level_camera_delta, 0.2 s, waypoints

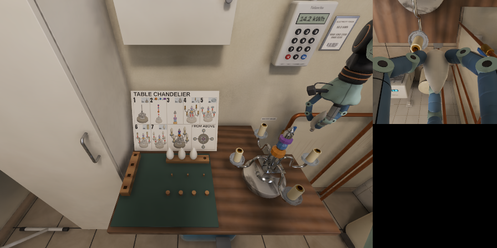R 445 340 404, -2 100 1, 50 1 87, 28, tips 0 -21 146, 20 12 146, -19 11 146. Base. Head 0 41. Camera 636, 0 66 75, 100 0 0

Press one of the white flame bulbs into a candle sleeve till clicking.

R524515476500500500485t500518492i478487488m522486487 B500500500
